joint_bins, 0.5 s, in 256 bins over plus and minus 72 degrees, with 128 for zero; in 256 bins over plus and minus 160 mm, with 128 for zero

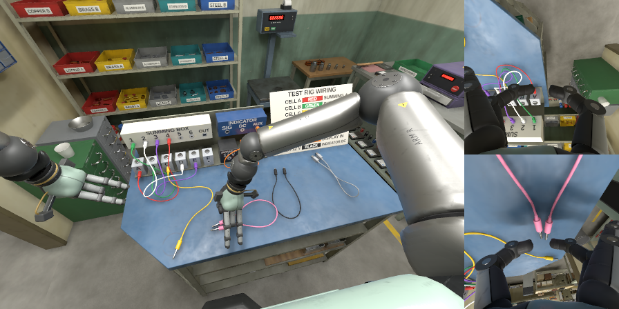R joints 98 27 -123 111 -43 9 -18, 417 -34 896, -16 32 -93, -98 -18 11, 24, tips 0 -22 129, 23 101 131, 0 20 131, -23 102 129. L joints 115 69 -113 120 -76 0 40, 491 343 1037, 21 -5 -98, 18 98 -1, 20, tips 0 20 129, 23 -103 129, 0 -18 130, -23 -102 129. Torso joints 788. Base. Camera 134 -14 1515, 68 -13 -72, -19 -98 0

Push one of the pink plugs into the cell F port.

125 128 123 121 131 131 115 50 128 128 128 128 128 128 128 128 128 128 128 128 128 128 128 128 128 128 128 42 128 128 128 128 128 128 128 128 128 128 128 128 129 128 128 128
